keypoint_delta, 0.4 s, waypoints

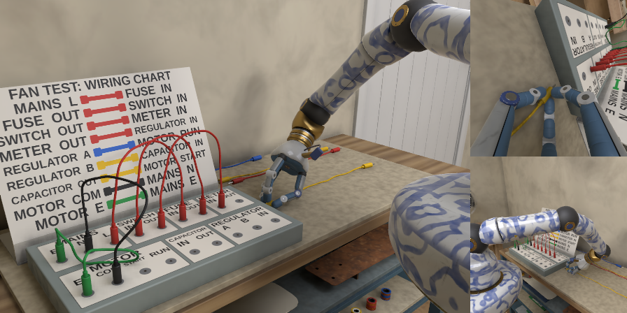R 79 432 925, -45 65 -61, -89 -37 27, 11, tips 0 -13 145, 11 7 145, -12 9 146. Base. Camera 461, 0 34 94, 100 0 0

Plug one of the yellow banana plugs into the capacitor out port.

R509476495475491509497499506t500503499i498499499m503496498 B500500500
